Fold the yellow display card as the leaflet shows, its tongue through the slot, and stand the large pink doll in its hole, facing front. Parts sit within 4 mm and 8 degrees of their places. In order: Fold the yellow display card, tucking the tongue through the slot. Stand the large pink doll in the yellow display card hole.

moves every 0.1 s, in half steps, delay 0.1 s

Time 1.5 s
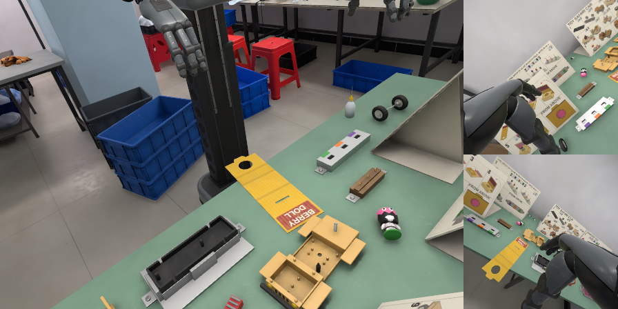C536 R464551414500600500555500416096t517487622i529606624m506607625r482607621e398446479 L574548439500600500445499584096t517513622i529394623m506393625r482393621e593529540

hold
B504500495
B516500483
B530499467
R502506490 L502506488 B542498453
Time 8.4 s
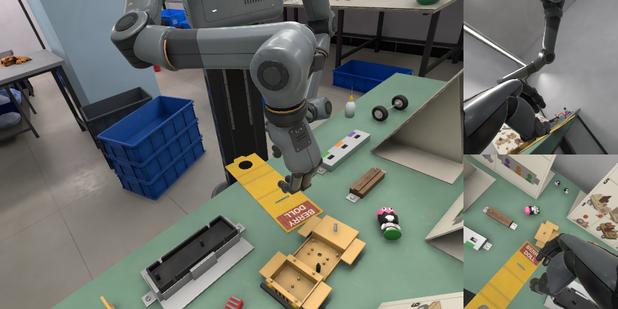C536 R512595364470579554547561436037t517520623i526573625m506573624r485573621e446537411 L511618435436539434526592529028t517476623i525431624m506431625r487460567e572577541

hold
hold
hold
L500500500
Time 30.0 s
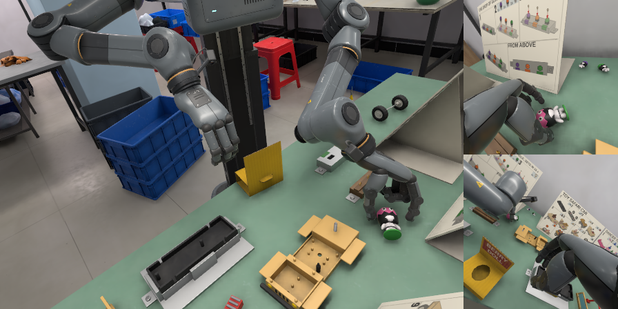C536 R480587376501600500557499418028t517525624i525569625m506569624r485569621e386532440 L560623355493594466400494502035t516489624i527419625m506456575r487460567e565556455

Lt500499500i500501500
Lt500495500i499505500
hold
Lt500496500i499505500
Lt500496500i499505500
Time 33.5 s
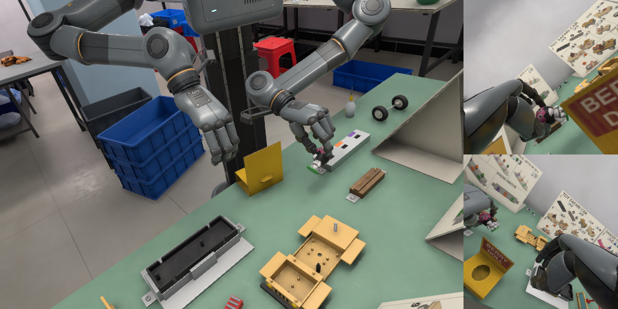C536 R480587376501600500557499418028t517525624i525569625m506569624r485569621e386532440 L534605391541581459454558567017t516477624i525433625m506455564r486458557e582555462

L452492566506540456500e494480477
L451494556504540458500e490486481
L450496546504540458500e490504497
L447498532506540456500e493516509
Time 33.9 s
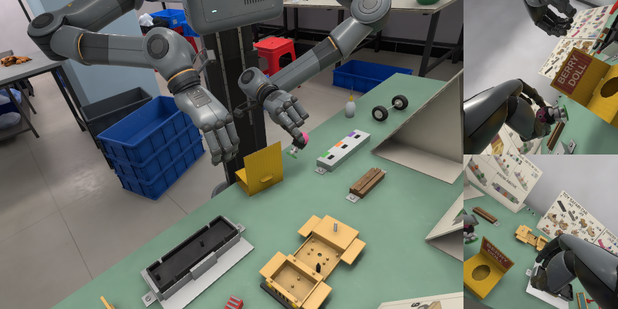C536 R480587376501600500557499418028t517525624i525569625m506569624r485569621e386532440 L523603404551567446497564577017t516477624i525433625m506455564r486458557e581551458

L446500517506540456500e493514507
L446502501504540458500e487494489
L445504487504540458500e480474470
L442504477506540458500e475464462
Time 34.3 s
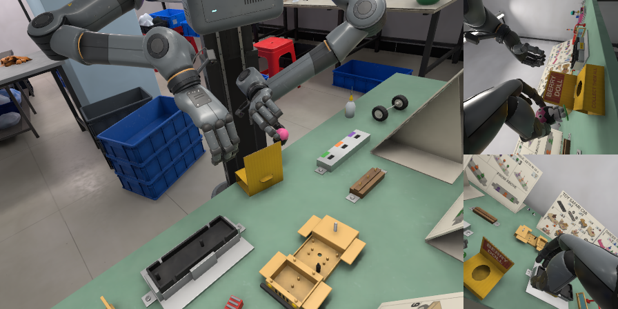C536 R480587376501600499557499418028t517525624i525569625m506569624r485569621e386532439 L512602408553551432541555573017t516477624i525433625m506455564r486458557e578553458

L442506473506540458500e475460460
L450510470505536462500t504488498e477460464
L467514467505530470500
L482510474504518482500
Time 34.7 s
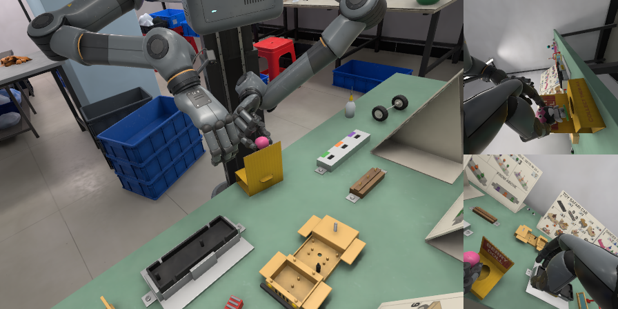C536 R480587376501600500557499418028t517525624i525569625m506569624r485569621e386532440 L498603401544537418577532555017t517478624i525433625m506455564r486458557e572543449

L495504490503508494500
hold
hold
L496510496500500500500t501488497
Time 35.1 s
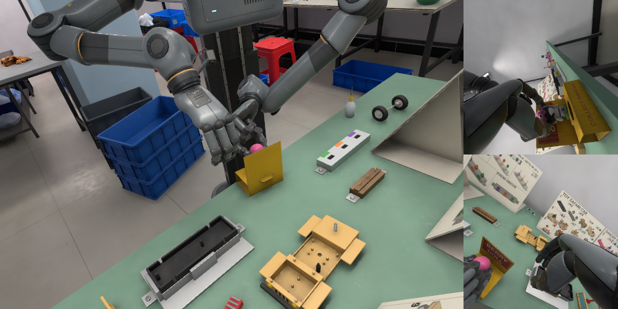C536 R480587376501600500557499418028t517525624i525569625m506569624r485569621e386532440 L497605399541536416582527551017t518478624i525433625m506455564r486458557e572542448

L495522490500498498500
L497530492
L500532498
L500528502
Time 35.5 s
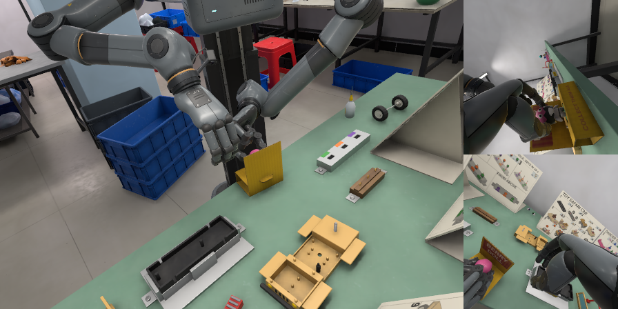C536 R480587376501600500557499418028t517525624i525569625m506569624r485569621e386532440 L496609397542535416582526552017t517477623i525433625m506455564r486458557e569545449

L500524502e490508501
L500522500
L500518500
hold
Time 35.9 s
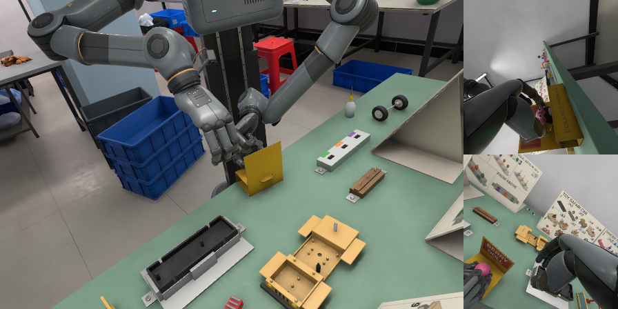C536 R480587376501600500557499418028t517525624i525569625m506569624r485569621e386532440 L496614397542535416582526552017t517477623i525433625m506455564r486458557e567547450

hold
hold
L500500500502500496500t501494499i499506499
L500498498504500494500t499500500i500501500
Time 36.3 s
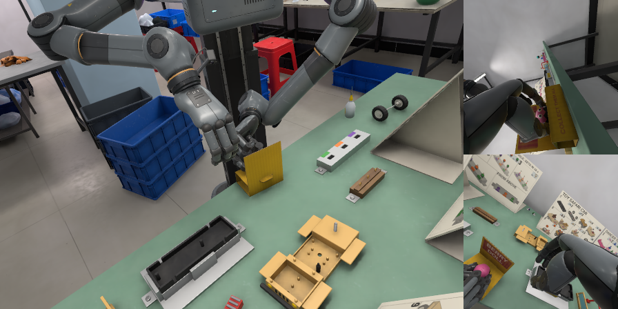C536 R480587376501600500557499418028t517525624i525569625m506569624r485569621e386532440 L496616397542535416582525552017t516477623i525433625m506455564r486458557e567548450

L500498498504500494500t500501500i500499500
L500498500503500492500t500502500i500499500
L498498500503500492500t500502500i500498500
L498496500503500494500t500503500i500497500
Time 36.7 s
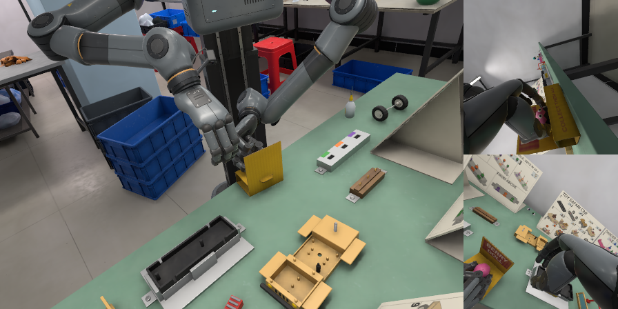C536 R480587376501600500557499418028t517525624i525569625m506569624r485569621e386532440 L496615397544535417583520552020t516480623i525431625m506455564r486458557e567547449

L500496500502500496500t501507500i501491500m500501504r500501504
L500494502502500496500t501507500i501491500m500500506r500501505
L495476512t501504500m500500506r500501505
L492454523m500500506r500501505e509480493
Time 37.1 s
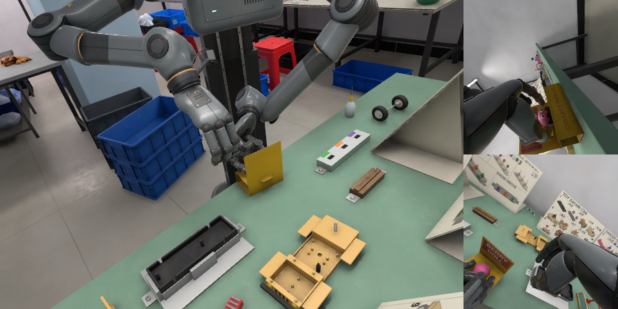C536 R480587376501600500557499418028t517525624i525569625m506569624r485569621e386532440 L496614398545535418584516553031t517486624i526422625m506455569r487459561e567546449

L497436532m500501505r500501504e517470489
L507422537r500501503e529466492
L522420542r500500502e540464497
L538424547m500500501e548460502
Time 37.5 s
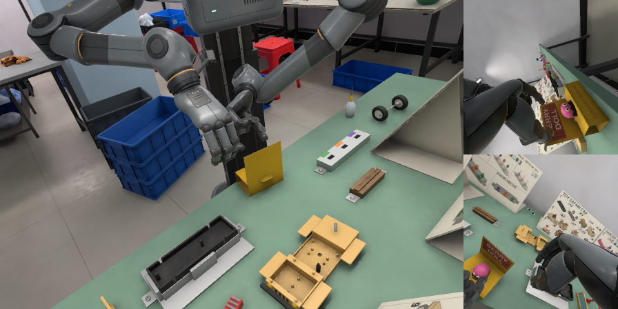C536 R480587376501600500557499418028t517525624i525569625m506569624r485569621e386532440 L496599405544536418584516552032t517487624i526421625m506456574r487460566e571540447

L546428550e552460506
L544432548e547464510
L527458530e528478506
hold
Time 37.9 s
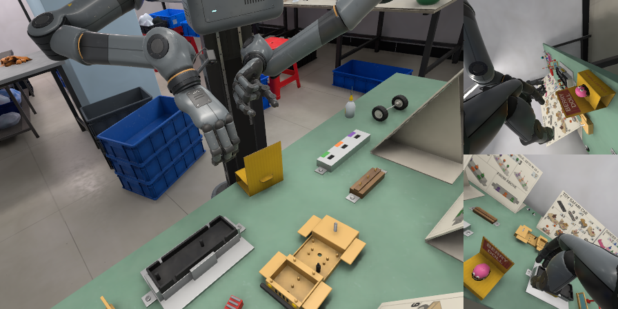C536 R480587376501600500557499418028t517525624i525569625m506569624r485569621e386532440 L505584415544536418584516552032t517487624i526421625m506456575r487460567e582531448

hold
hold
hold
hold
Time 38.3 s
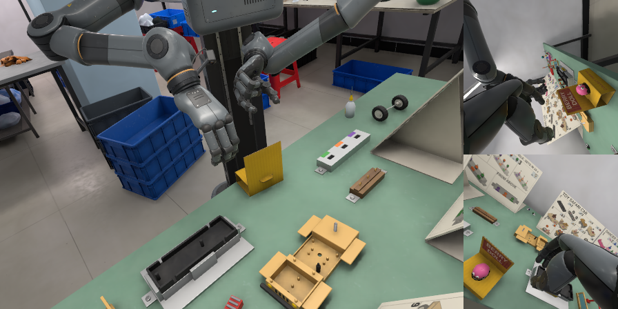C536 R480587376501600500557499418028t517525624i525569625m506569624r485569621e386532439 L505583415545536418584516553032t517487624i526421625m506456575r487460567e583530449

hold
hold
hold
hold
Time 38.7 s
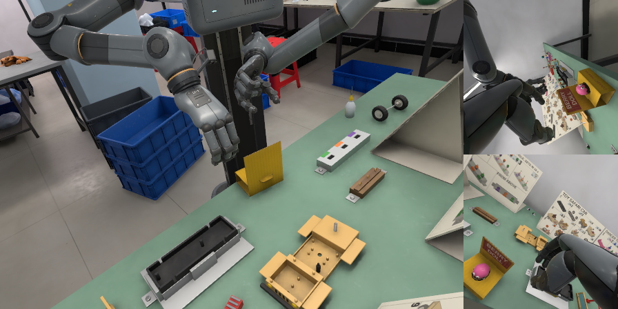C536 R480587376501600500557499418028t517525624i525569625m506569624r485569621e386532439 L506583416545536418584516553032t517487624i526421625m506456575r487460567e583530449

hold
hold
hold
hold
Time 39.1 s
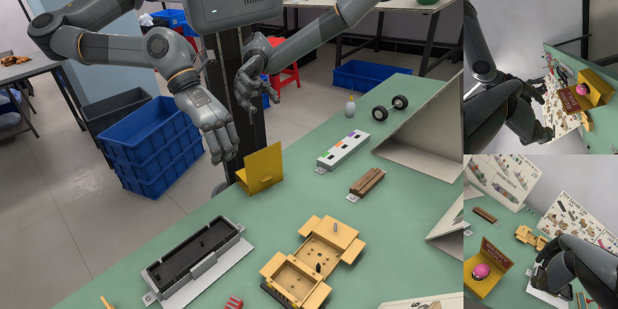C536 R480587376501600500557499418028t517525624i525569625m506569624r485569621e386532440 L506583416545536418584516553032t517487624i526421625m506456575r487460567e583530449

done
